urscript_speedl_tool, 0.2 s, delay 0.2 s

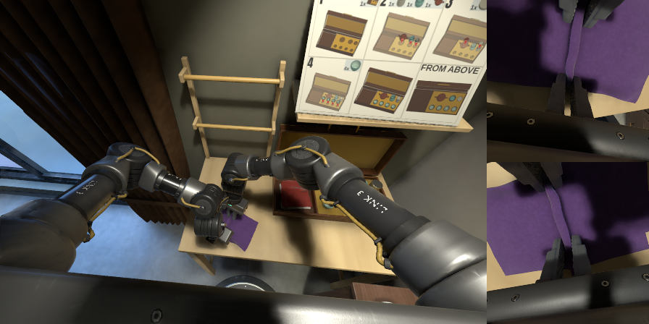R -49 743 301, -10 98 -17, -88 0 48, 13. L -85 744 224, 8 98 15, 88 0 -48, 9. Base. Head 5 52. Camera 758, 0 78 62, 100 0 0

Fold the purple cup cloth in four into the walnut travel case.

speedl(in_tool([0.000, 0.000, 0.000, 0.00, 0.00, 0.00]), a=5) # right
rq_move(231) # right
speedl(in_tool([0.000, 0.000, 0.000, 0.00, 0.00, 0.00]), a=5) # left
rq_move(235) # left
set_base([0.000, 0.000, 0.00])
set_head([0.00, 0.00])
